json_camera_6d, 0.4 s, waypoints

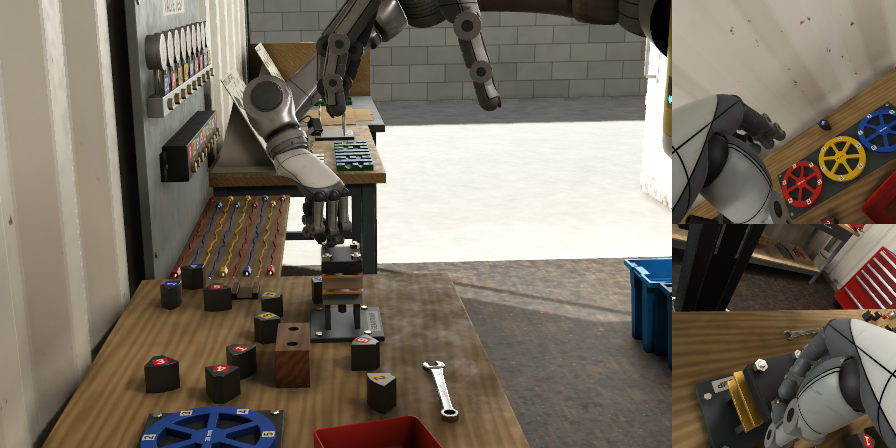R -16 31 1374, 3 96 26, 64 19 -75, 0, tips 18 39 122, 19 62 123, 7 47 75, -11 45 66. L 62 -104 726, 2 97 25, 100 -2 1, 104, tips 9 10 133, 25 -112 135, 6 -113 135, -11 -113 131. Base. Camera 1349, -2 -97 -25
{"right": {"position": [-0.016, 0.031, 1.374], "rotation": [0.769, -0.188, 0.611, 0.638, 0.185, -0.747], "gripper": 0.000, "thumb": [0.018, 0.039, 0.122], "index": [0.019, 0.062, 0.123], "middle": [0.007, 0.047, 0.075], "ring": [-0.011, 0.045, 0.066]}, "left": {"position": [0.062, -0.104, 0.726], "rotation": [-0.018, -0.252, 0.967, 1.000, -0.025, 0.012], "gripper": 0.104, "thumb": [0.009, 0.010, 0.133], "index": [0.025, -0.112, 0.135], "middle": [0.006, -0.113, 0.135], "ring": [-0.011, -0.113, 0.131]}, "base": [0.000, 0.000, 0.000]}

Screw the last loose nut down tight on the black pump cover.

{"right": {"position": [-0.016, 0.033, 1.376], "rotation": [0.970, 0.035, -0.241, -0.242, 0.250, -0.938], "gripper": 0.000, "thumb": [0.018, 0.044, 0.121], "index": [0.019, 0.058, 0.122], "middle": [0.007, 0.047, 0.076], "ring": [-0.011, 0.044, 0.067]}, "left": {"position": [0.061, -0.104, 0.727], "rotation": [-0.018, -0.250, 0.968, 1.000, -0.025, 0.012], "gripper": 0.104, "thumb": [0.009, 0.010, 0.133], "index": [0.025, -0.112, 0.135], "middle": [0.006, -0.113, 0.135], "ring": [-0.011, -0.113, 0.131]}, "base": [0.000, 0.000, 0.000]}
